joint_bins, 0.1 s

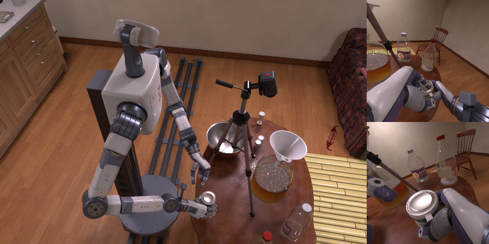R joints -26 39 -15 108 -12 -11 110, 420 -232 120, 43 70 -58, 85 -53 -1, 55, tips 16 11 125, 21 79 125, 3 82 125, -13 81 121, -28 76 109. L joints 15 5 -63 111 2 -58 77, 357 -210 246, -12 -71 -70, -99 17 0, 11, tips 16 -29 125, 16 -66 128, 6 -44 71, -10 -40 63, -21 -39 56. Torso joints 841. Base. Camera 423 -897 1424, -13 66 -74, 98 18 0

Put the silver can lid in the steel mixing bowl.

116 130 134 133 119 135 137 105 128 128 128 128 128 128 128 128 128 128 128 128 128 128 128 128 128 128 128 128 128 128 158 128 128 128 128 128 128 128 128 128 128 128 128 128 128 128 128 128 128 128
